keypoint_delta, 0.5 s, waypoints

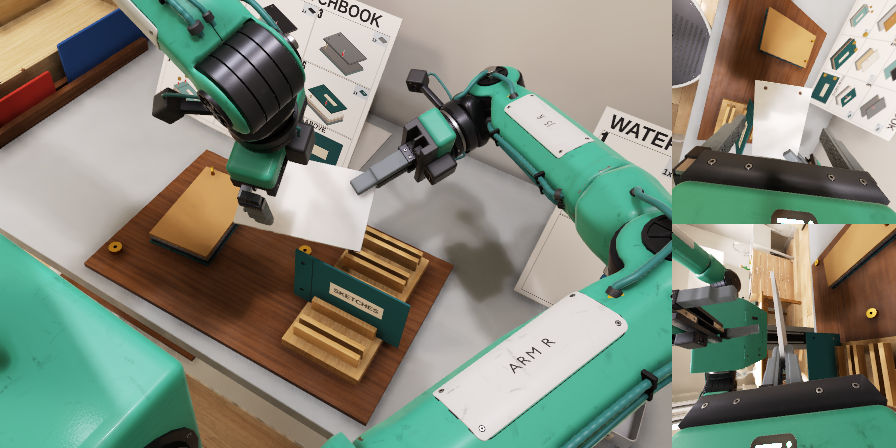R 72 555 539, -83 34 -44, 12 88 46, 5. L -30 506 511, 10 91 41, 25 -42 87, 110. Base. Camera 771, 5 76 65, 100 -7 0

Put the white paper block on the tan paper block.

R495508504500493497498485491 L513507489492498504506500501 B500500500
